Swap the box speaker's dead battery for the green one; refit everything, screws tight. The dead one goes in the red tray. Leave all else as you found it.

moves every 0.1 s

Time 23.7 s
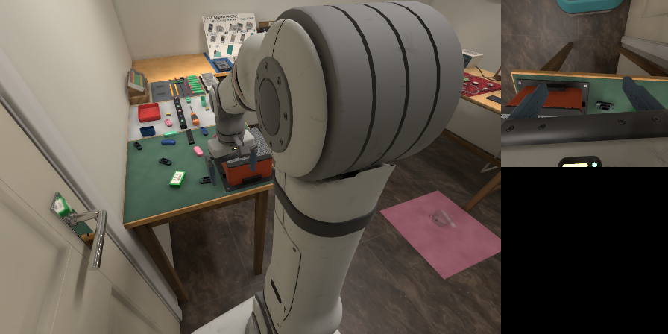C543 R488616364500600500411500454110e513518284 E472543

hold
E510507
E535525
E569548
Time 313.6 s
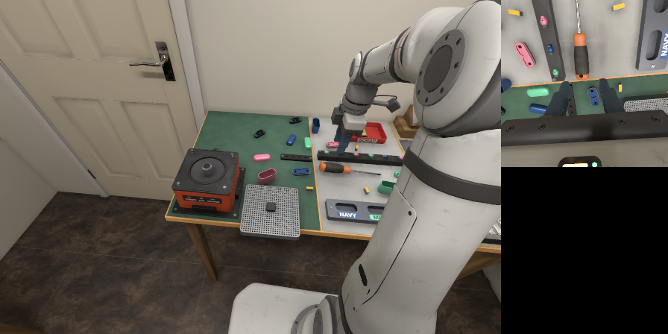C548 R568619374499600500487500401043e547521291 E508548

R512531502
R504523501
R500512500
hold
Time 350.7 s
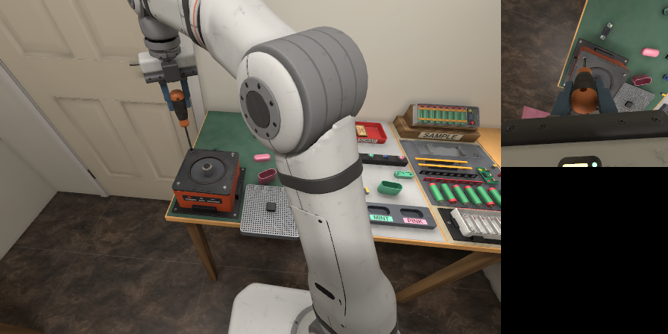C548 R456582374500600500595500532031e510530299 E508548

R499503499500545500500
R498503500500558500500
R498503500499561500500
R498503501499561500500
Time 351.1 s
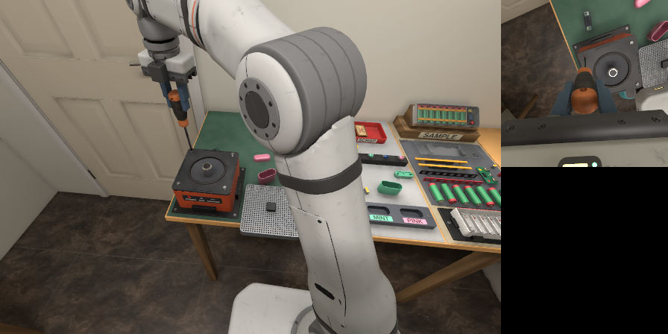C548 R455582374500600501589500454031e510530299 E508548

R498503501499561500500
R499503501500561500500
R499503501500561501500
R499503502499561501500
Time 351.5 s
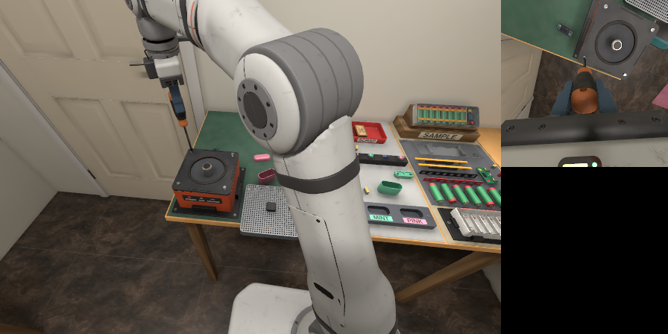C548 R455582374500600501524501403031e509530299 E508548

R499503502499560501500
R499503502500560501500
R500503501500561501500
R500503502500561501500
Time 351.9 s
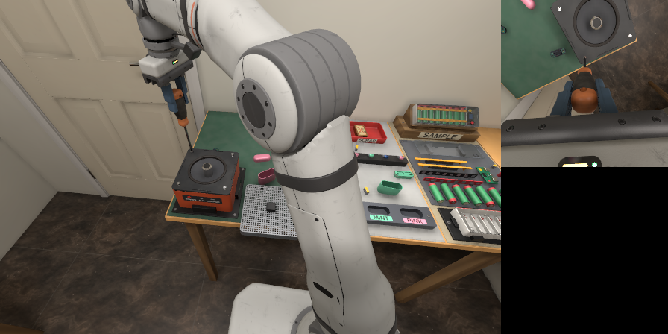C548 R455582375500600500452501412031e509530300 E508548

R500503502500561501500
R500503502500561501500
R500503501500561501500
R501503501500561501500
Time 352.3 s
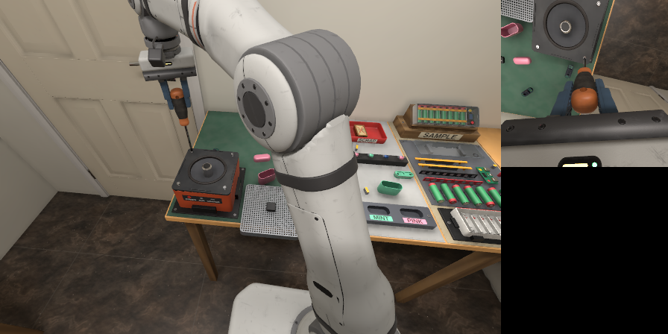C548 R456582375500600500401500490031e509530300 E508548

R501503501500561500500
R501503500500561500500
R500503500501561500500
R501503499501561500500
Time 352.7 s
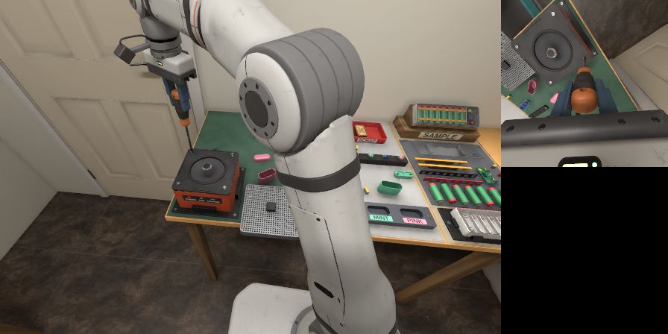C548 R456582375500600500427500569031e510530300 E508548

R500503500500557500500
R500503501500537500500
R500503501500515500500
hold
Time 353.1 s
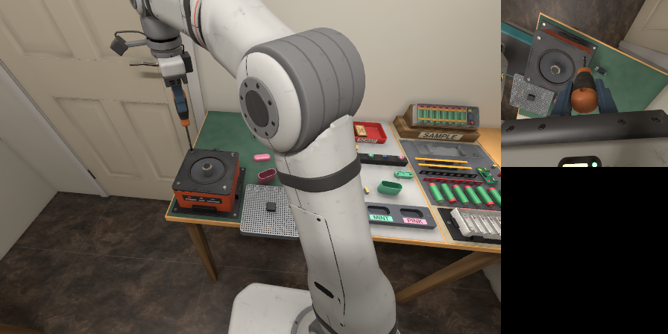C548 R456582375500600500462500593031e510530300 E508548

R500503501501501500500
hold
hold
R500498501
R500494501501497500500
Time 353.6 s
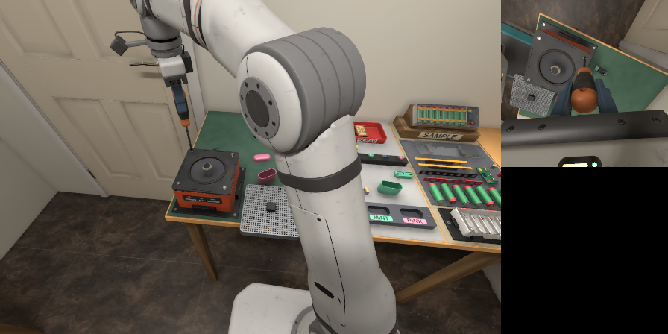C548 R456582375500600500463500593031e510530299 E508548

R500493501501477500500
R499496500501455500500
R498499501500443500500
R499500501500440499500
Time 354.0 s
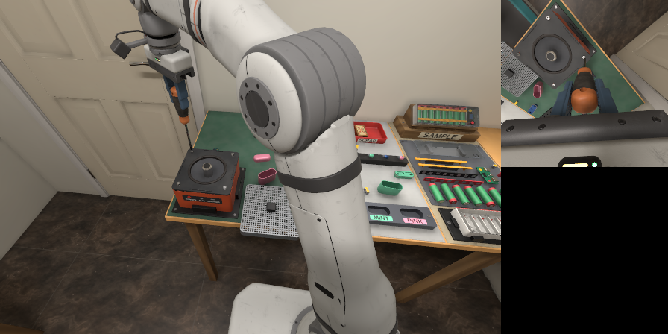C548 R456580375500600501428499569031e510530299 E508548

R499500501500440499500
R499500500500440500500
R498500500500440500500
R499499500500440500500
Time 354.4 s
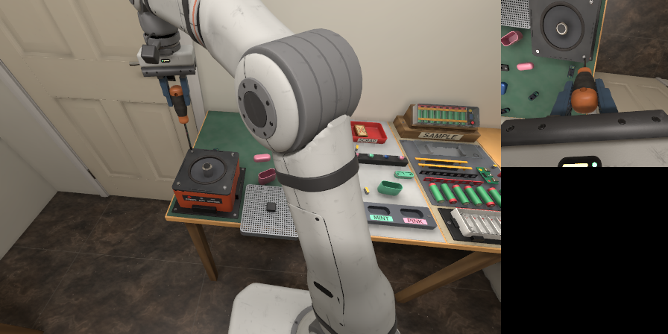C548 R456580375500600500402500480031e509530300 E508548

R498500499500441499500
R499500499500441499500
R499500498500440500500
R499499498500440500500
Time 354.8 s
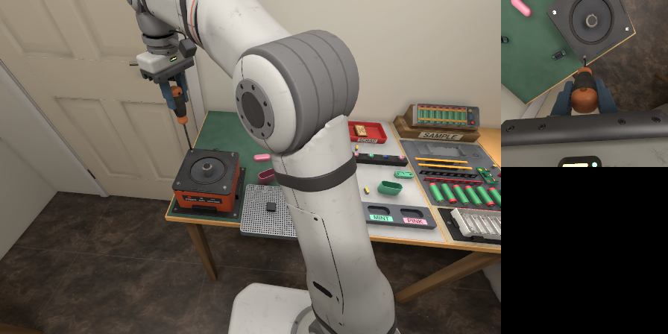C548 R455580375500600500450500413031e509530300 E508548

R500499498500440500500
R500499499500440500500
R501500499500440500500
R501500499500440500500
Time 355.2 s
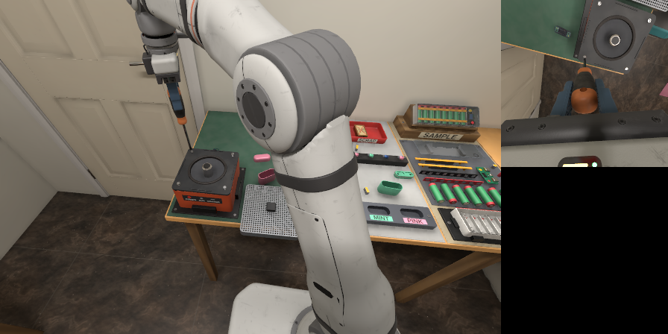C548 R455580374500600500533500406031e509530300 E508548

R501500498501440500500
R501499498501440500500
R501499499500440500500
R501499500500441500500
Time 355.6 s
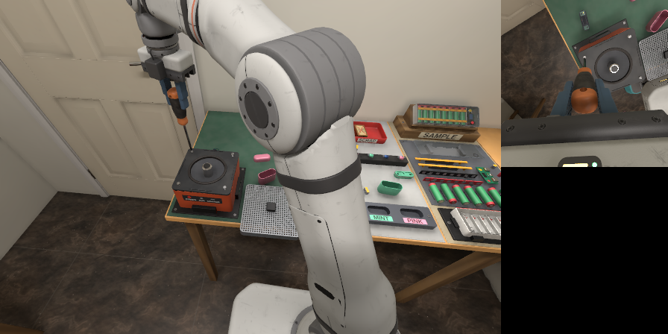C548 R455580374500600500593500464031e510530299 E508548

R502500500500441500500
R502499499500444500500
R501499500500464500500
R500500500500486500500
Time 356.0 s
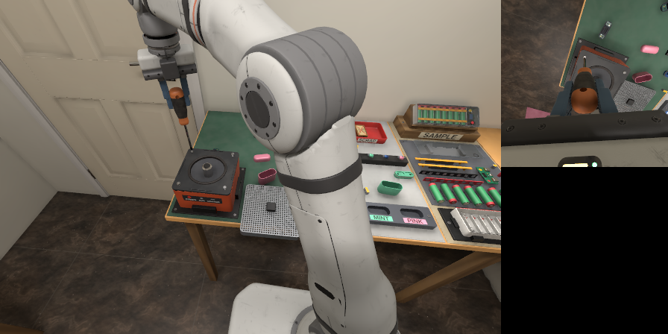C548 R456580374500600500595500532031e510530299 E508548

R500500500500497500500
hold
R500499500
hold
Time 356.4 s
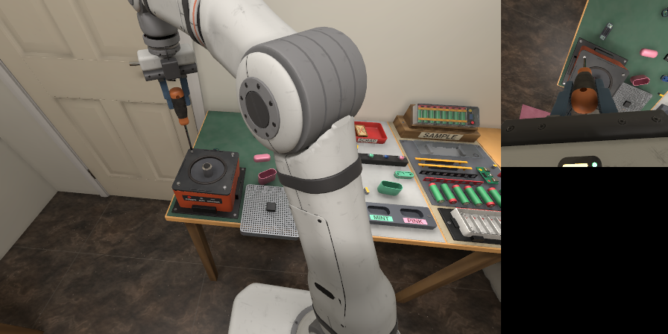C548 R456580374500600500593500537031e510530299 E508548

R500502500
R500505500
R500506500
R500505499500504500500
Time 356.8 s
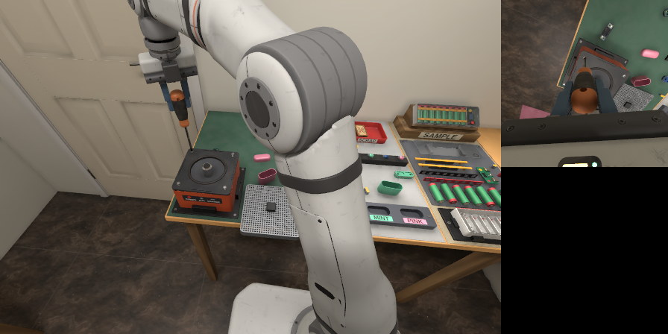C548 R456582374500600500593500537031e510530299 E508548

R500503499500524500500
R499503500500546500500
R498503500499559500500
R498503501499561500500
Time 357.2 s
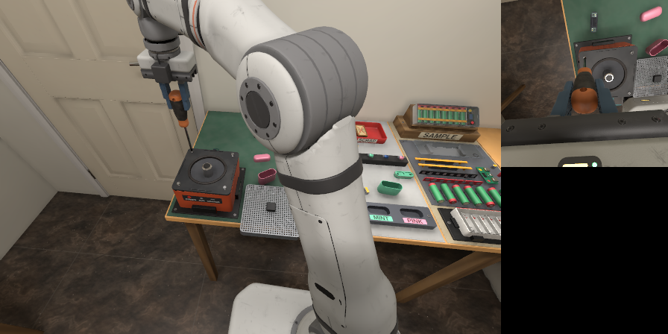C548 R455582374500600501596500473031e510529299 E508548

R498503501499562500500
R498503501500562500500
R498503501500562500500
R499503501500561501500
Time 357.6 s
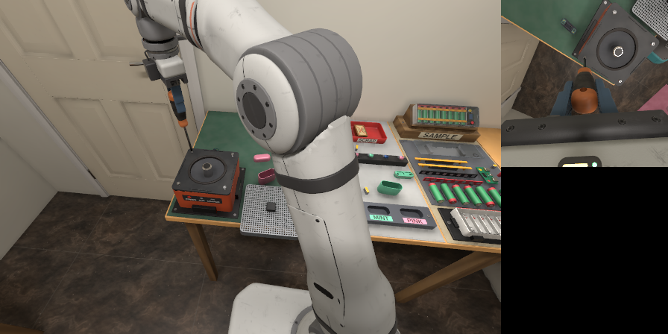C548 R455582374501600501542500409031e509530299 E508548

R499503502500561501500
R500503502500562501500
R499503502500562501500
R500503502500562501500
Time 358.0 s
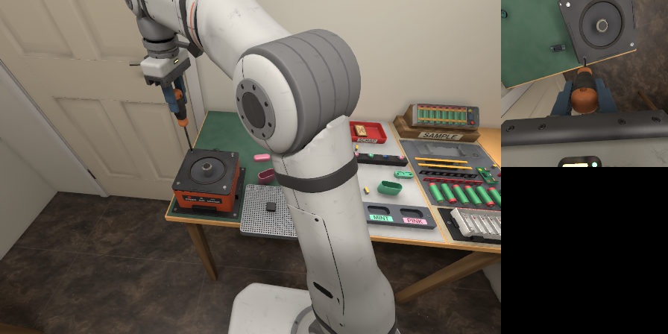C548 R455582375501600501457501410031e509530300 E508548

R500503502500562501500
R500503502500562501500
R501503502500562501500
R501503501500561501500
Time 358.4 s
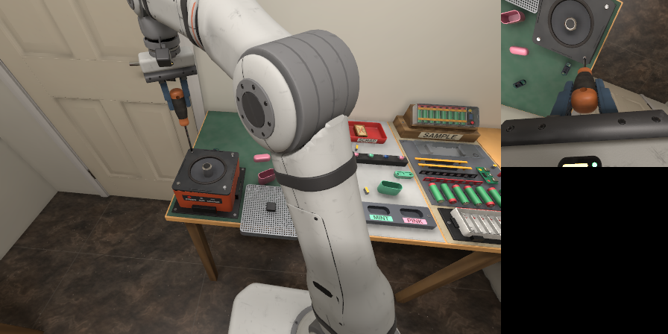C548 R456582375500600500403500475031e509531300 E508548

R501503501501561501500
R501503500501562500500
R501503501500563500500
R501503501500562500500
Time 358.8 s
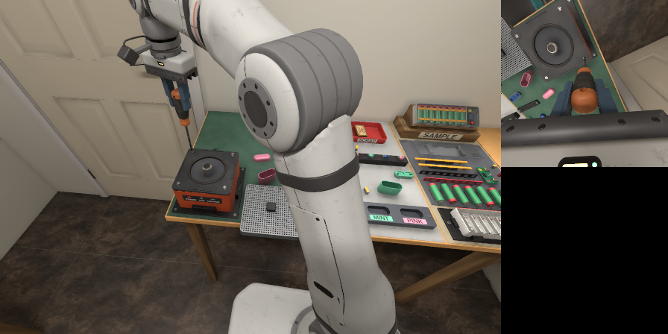C548 R456582375500600500412500548031e510530300 E508548

R501503500501557500500
R500503500501550500500
R500503500501536500500
R500500501500484500500
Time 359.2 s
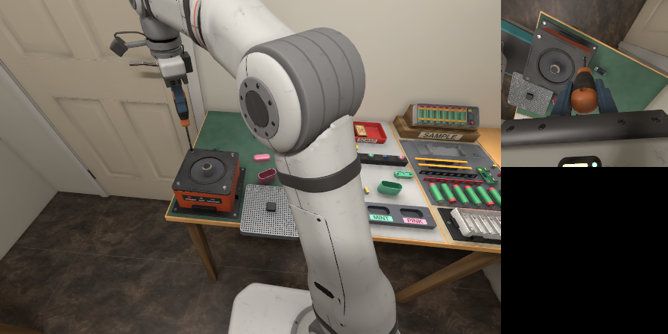C548 R456582375500600500459500591031e510530299 E508548

hold
hold
hold
hold
R500500501501503500500
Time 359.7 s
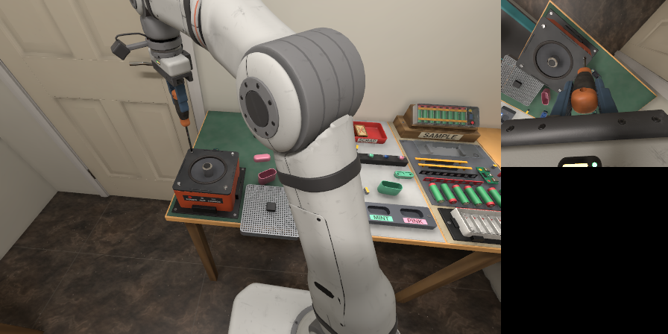C548 R456582375500600499440500580031e510530300 E508548

R500500501501506499500
R500495500
R500490499501498500500
R500488499501477500500
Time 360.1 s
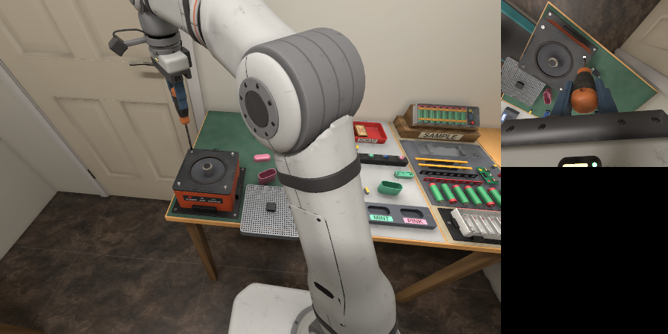C548 R456580375500600500443500582031e510530299 E508548

R498489499500455500500
R498494497500443499500
R498497493500441500500
R498499487500441500500
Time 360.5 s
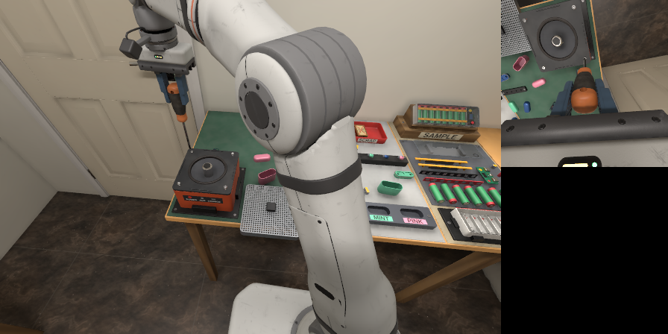C548 R455577373500600500401500513031e510530299 E508548

R498499485499441500500
R498500481499441499500
R497500479500440500500
R497499476500440500500
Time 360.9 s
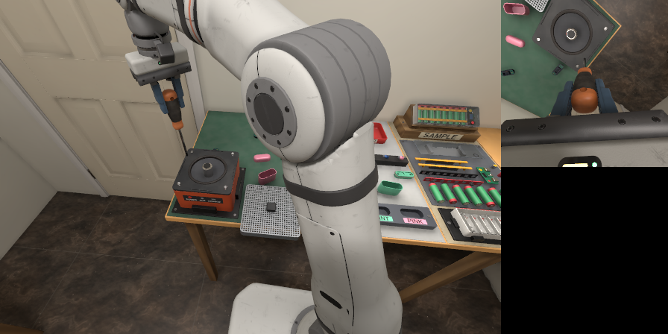C548 R454577365500600500425500434031e512527293 E508548

R498499476500441500500
R498500475500441500500
R498500474500441500500
R498499475500441500500
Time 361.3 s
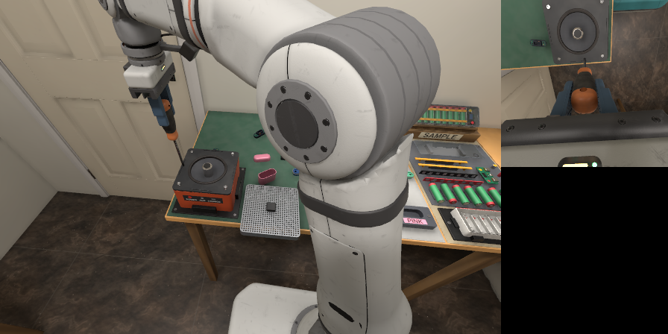C548 R453577356500600500489500401031e515523286 E508548

R498499476499440499500
R499499477499440499500
R499500479500441500500
R500500482500441500500
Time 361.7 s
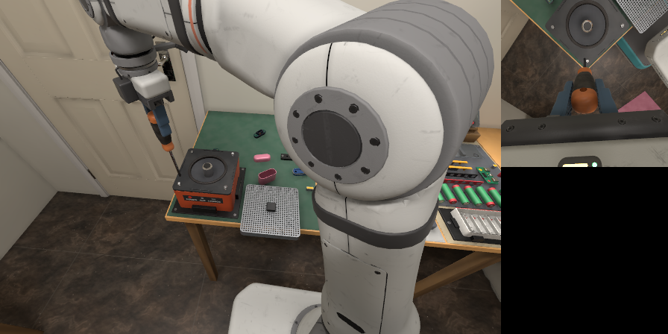C548 R453577345500600500575500434031e517521280 E508548

R501500486500441500500
R501500490500441500500
R502501493499441500500
R501501497499440500500
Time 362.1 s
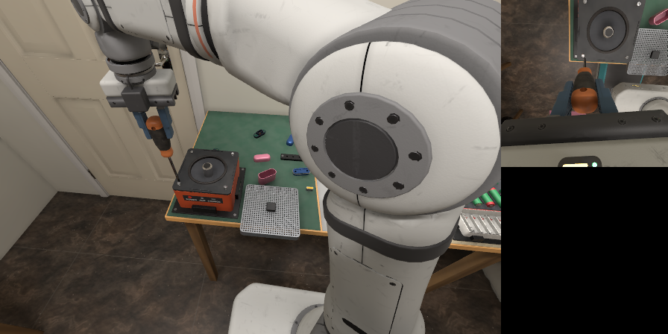C548 R453578341501600500599499513031e519520277 E508548

R501502500500444500500
R501501500500464500500
R501500500500486500500
hold
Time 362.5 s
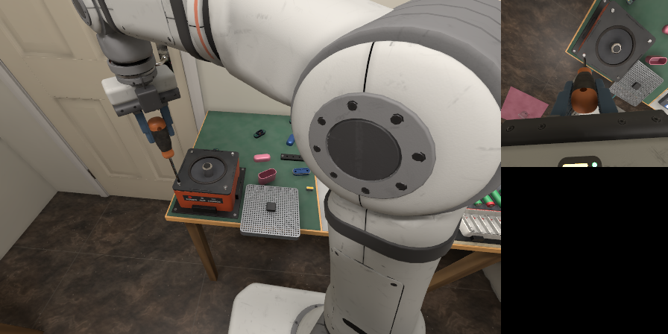C548 R453578341500600500585500553031e520520277 E508548

hold
R499502502
R497504503
R498505503
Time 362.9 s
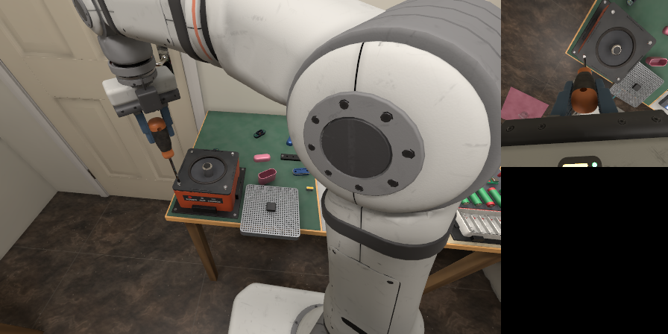C548 R453579342500600500585500553031e519520278 E508548

R499505501
R500505500
R500506500500504500500
R500504500500524500500
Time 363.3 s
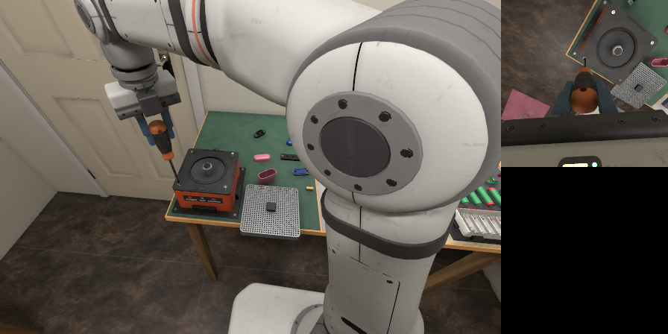C548 R452581342500600501587500549031e519520278 E508548

R499504500500545499500
R498504500499557499500
R498504501499560499500
R498504501500561500500
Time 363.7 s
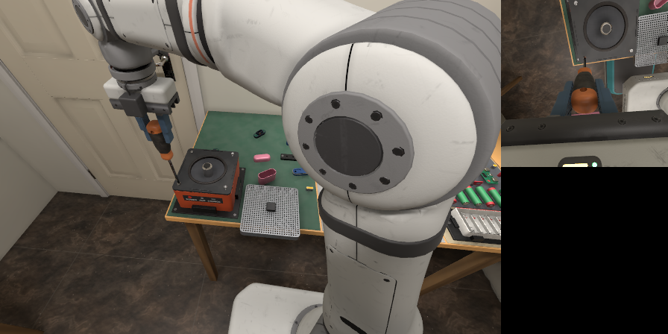C548 R452581343500600500598500482031e518520278 E508548

R498504501500561500500
R499504501500560500500
R499504502500560500500
R499504502500561500500
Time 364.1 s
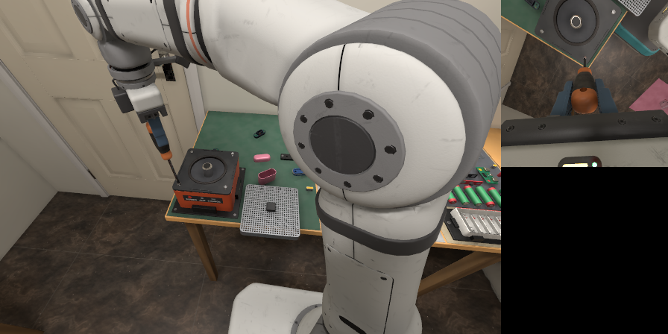C548 R451581343501600500541500409031e518520279 E508548

R499504502500561500500
R500504502500561500500
R500503502500560500500
R500504502500560500500
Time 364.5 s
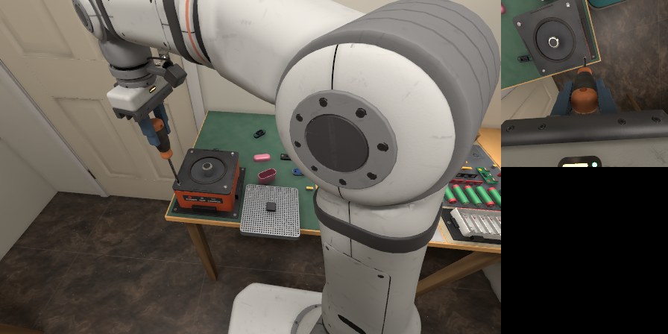C548 R451581344501600500458500409031e517521279 E508548

R501504502500561500500
R501503502501561500500
R501503502501561500500
R502503501501561500500
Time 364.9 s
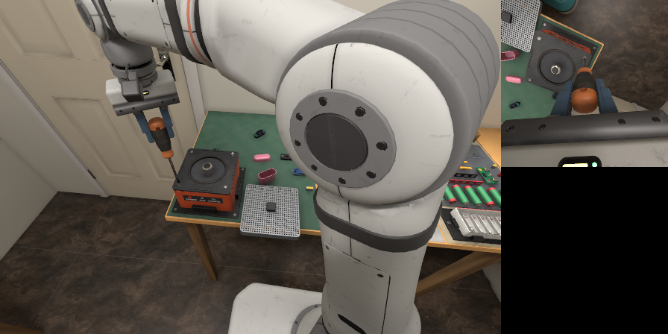C548 R452581344501600499404500472031e518521280 E508548

R502504501501560500500
R502503501501560500500
R502503500501561500500
R502503500501561500500
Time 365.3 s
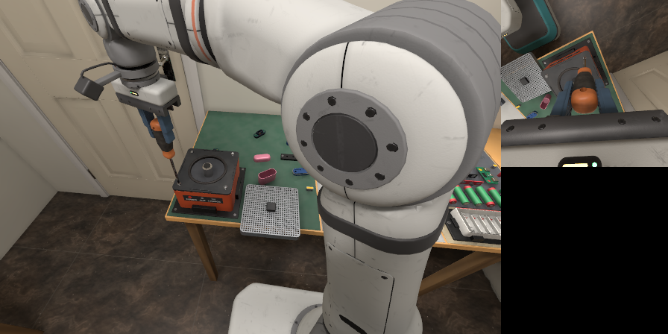C548 R453581344500600500416500555031e518520279 E508548

R501503500501557499500
R500503500500537499500
hold
hold
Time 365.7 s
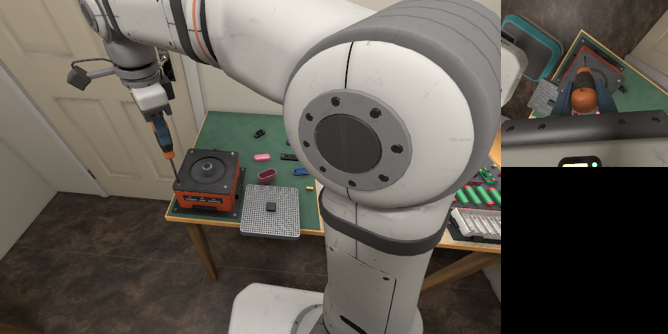C548 R453581344500600500446500584031e519520279 E508548

hold
R501499501
R501495501500497499500
R500494501501477499500
R499496501501455500500
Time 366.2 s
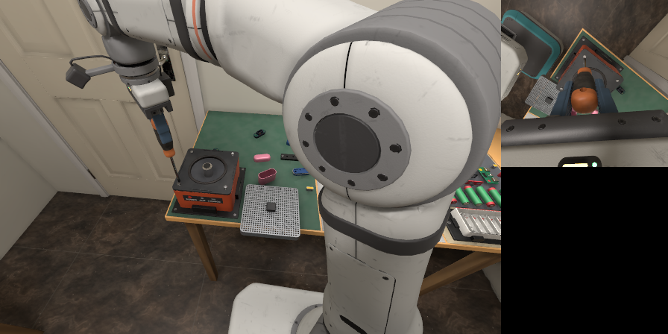C548 R453580344500600499443501582031e519520279 E508548

R498499501500443500500
R499499502500441500500
R498500501500440500500
R498499500500440500500
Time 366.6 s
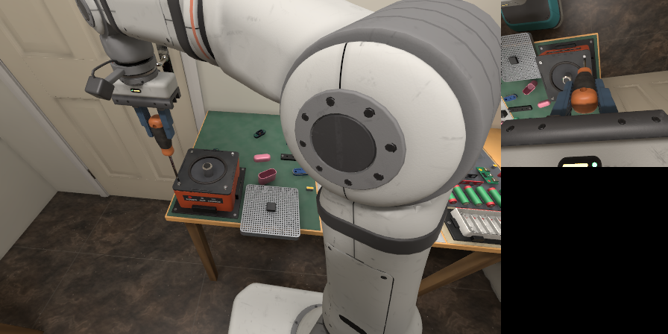C548 R452580344500600500401500516031e518520279 E508548

R498499500500440500500
R499499499500440500500
R499500499500440500500
R499500499500441500500
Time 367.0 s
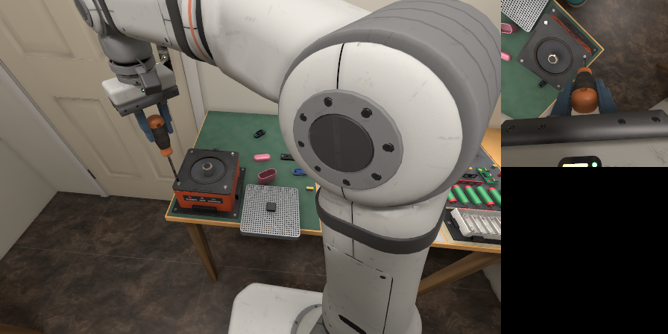C548 R452579344500600500424500435031e518520279 E508548

R499500499500441499500
R499500498500440499500
R499500498500440500500
R500499498500440500500
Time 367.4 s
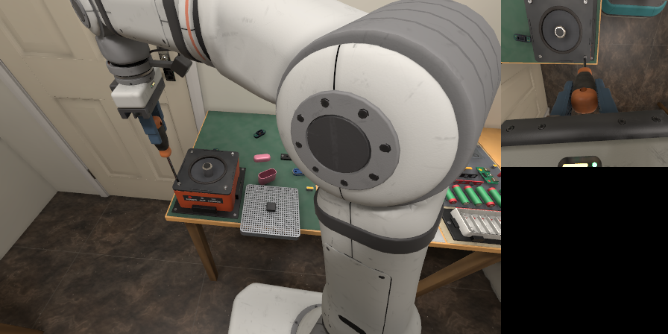C548 R451580343500600500509500400031e518521279 E508548

R501499498500440500500
R501499498500440500500
R501500498500440500500
R501500499500440500500
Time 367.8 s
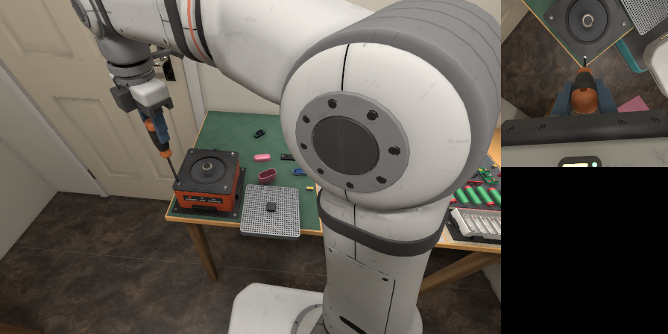C548 R452580343500600500581500442031e518520278 E508548

R502500499500440500500
R502500499500440500500
R502499499500440500500
R502500500500444500500
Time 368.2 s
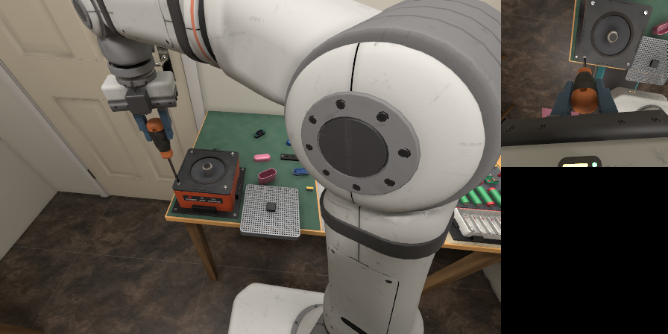C548 R452580342500600500597500524031e519520278 E508548

R501505501500464500500
R500509500500490500500
R499507500500522500500
R499503500500546500500
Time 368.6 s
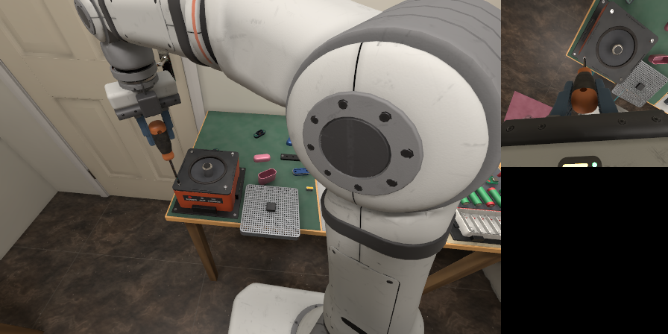C548 R452581343500600501591500542031e519520278 E508548

R498503500499558500500
R498503500499560500500
R498503501500560500500
R498503501499561500500
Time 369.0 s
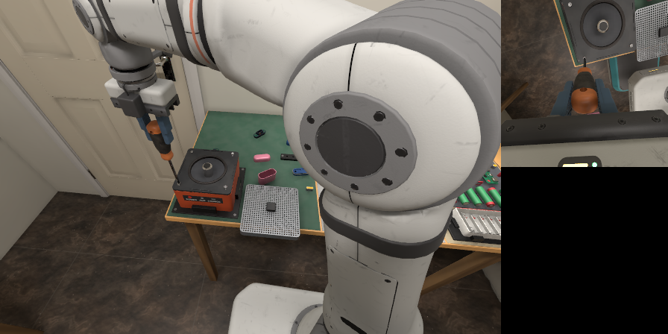C548 R452581343500600501596500472031e518520278 E508548

R498503502499561500500
R498503502500561500500
R499503501500561500500
R499503502500561501500
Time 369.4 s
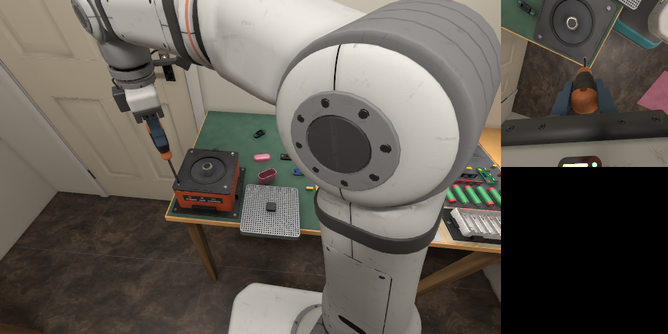C548 R451581343501600500531500405031e518521279 E508548

R500503502500561501500
R500503502500561500500
R500503502501561500500
R501503502501561500500
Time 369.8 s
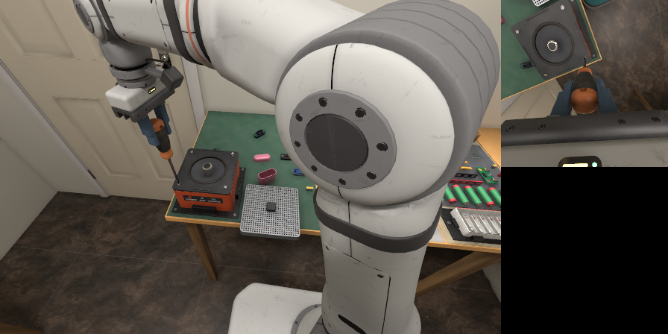C548 R451581344501600500449500414031e518521279 E508548

R501503502501561501500
R501503502501561501500
R501503502501561500500
R502503501501561500500
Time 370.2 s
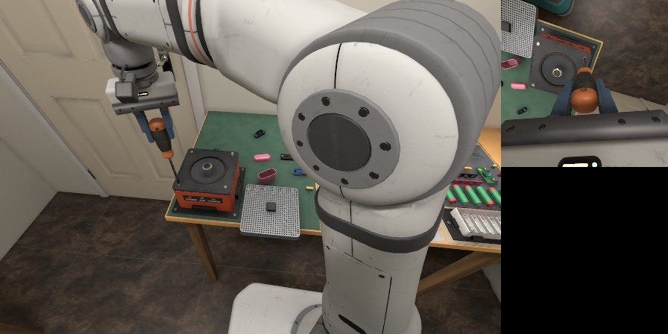C548 R452581344500600500404500472031e518521280 E508548

R502503501501561500500
R502503500501561500500
R501503500501561500500
R501503500501557500500
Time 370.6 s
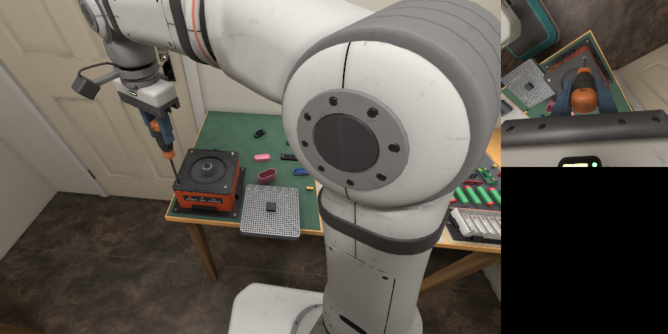C548 R453581344500600500416500554031e519520279 E508548

R501503500500537499500
R501503501500516499500
hold
hold
